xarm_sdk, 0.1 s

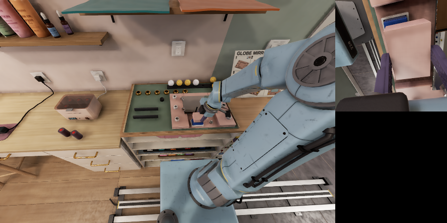R 347 -18 80, 0 18 -98, 100 1 0, 49. Base. Camera 15 181 576, 62 -3 -79, -4 -100 0
arm.set_servo_cartesian([346.7, -18.0, 80.2, -179.9, -10.1, 90.3])
arm.set_gripper_position(581)
base.move(0.0, 0.0, 0.0)

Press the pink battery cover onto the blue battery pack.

arm.set_servo_cartesian([343.0, -13.7, 79.2, -179.9, -10.1, 90.3])
arm.set_gripper_position(469)
